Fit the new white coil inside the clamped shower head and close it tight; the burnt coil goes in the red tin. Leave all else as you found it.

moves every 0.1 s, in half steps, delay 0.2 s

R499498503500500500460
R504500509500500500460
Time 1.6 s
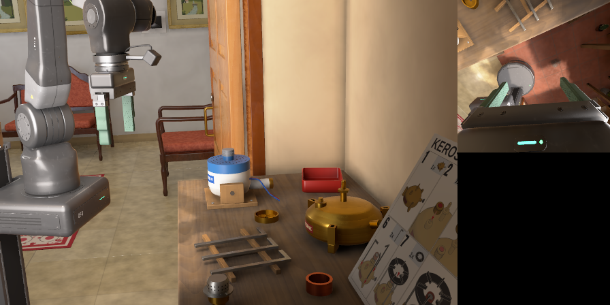C514 R442562513500600500479500402110e395465583

R510502519500500500460
R524502539500502500500
R537504560500504500500
R548506576500508500460
R553508585500512500474
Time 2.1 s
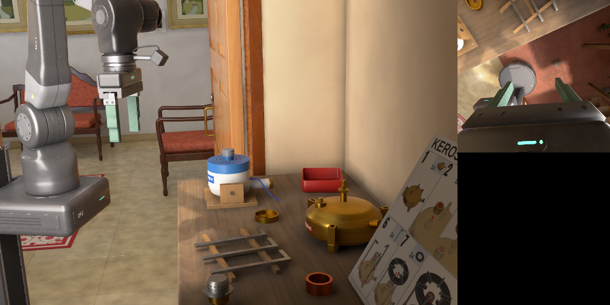C514 R446562519500600500478500402078e395464585

R553510587500516500500
R553510587501518497500
R555508586501520497500
R555508586500522500500
R555510586500522500500
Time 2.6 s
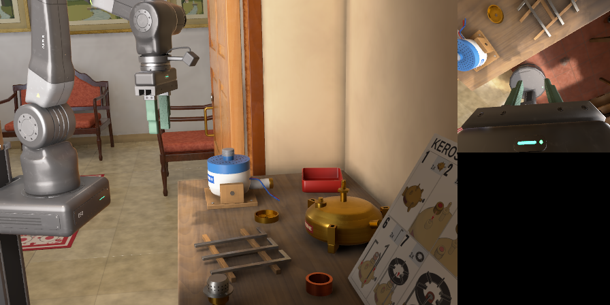C514 R461565542500600499465500406044e396463592

R555512586502522499500
R555512586502522499500
R556512585502520499500
R555514583502518499500
R553516585502516499500
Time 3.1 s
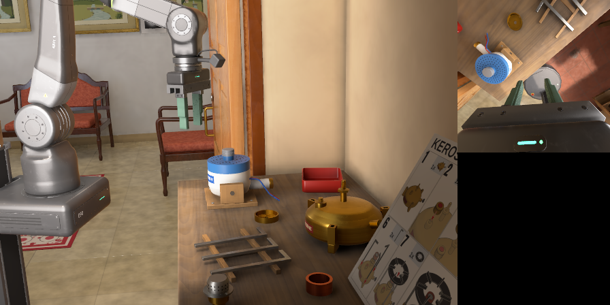C514 R476568566499600499446499416044e401464597

R552516583502514499500
R549516578502510499500
R541514566502506499500
R531512551
R520508534
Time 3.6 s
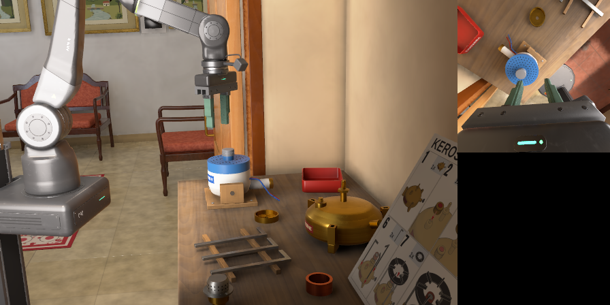C514 R491573588500600500435500424044e412467603

R512504521500500500500
R507500510
hold
hold
hold
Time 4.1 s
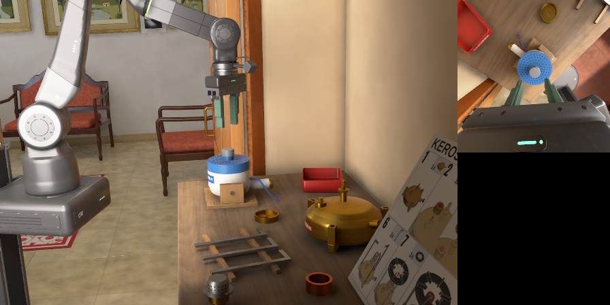C514 R496575596499600500435499424044e417469606

hold
hold
R494498499
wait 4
R497498502
R495498503 B501499500
R495498503 B502498500
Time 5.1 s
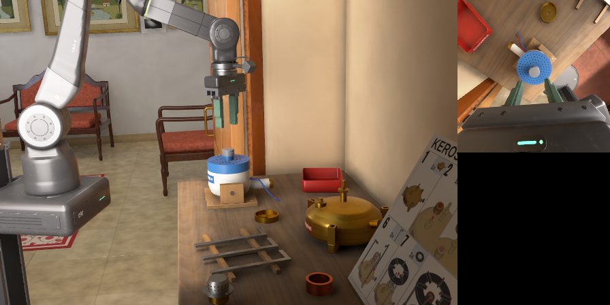C514 R495574596499600500435500424044e416469606

R494498506 B503497500
R493500507 B503496500
R491500508 B504496500
R491498511 B505495500
R490498514 B506495500
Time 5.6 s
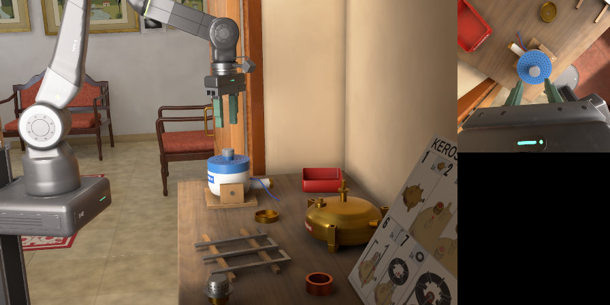C514 R495574596500600500435500424044e416469605

R490500514 B506494500
R488500515 B506493500
R487498516 B507492500
R486498519 B508492500
R485498522 B508492500
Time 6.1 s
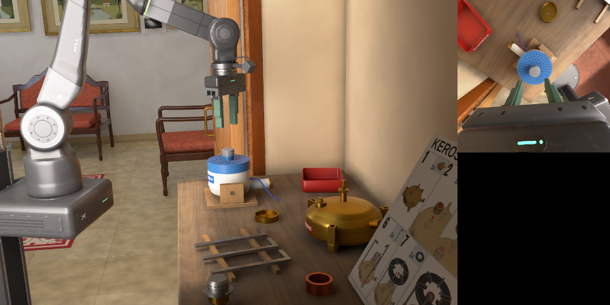C514 R495575596500600500435500424044e417468603

R484498523 B508491500
R483498521 B509491500
R483500521 B510490500
R485500524 B510490500
R483498525 B510489500
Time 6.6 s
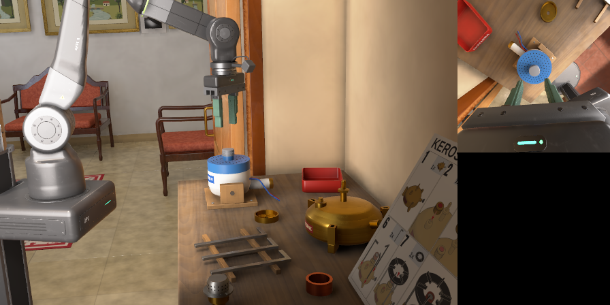C514 R495574596500600500435500424044e417467599

R482498527 B511489500
R480500525 B511489501
R482500527 B511489501
R480498528 B512488500
R480498528 B512488500
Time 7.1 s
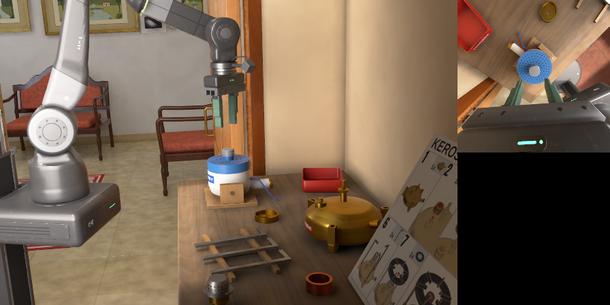C514 R495574596500600500435500424044e417466593

R482500527 B512488500
R481500529 B511488500
R480498528 B511488500
R480498528 B512488500
R481500529 B512488500
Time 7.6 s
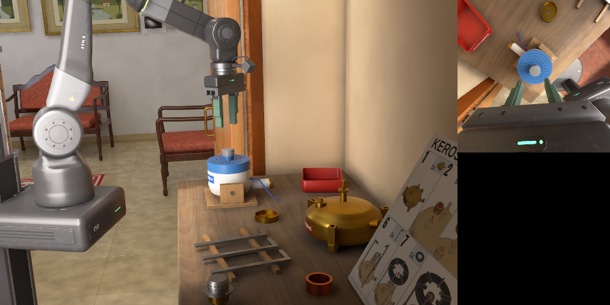C514 R495574596500600500435500424044e419465587

R483500528 B512488500
R480498528 B511488500
R480498525 B511488500
R480500525 B511489500
R483500525 B511489500
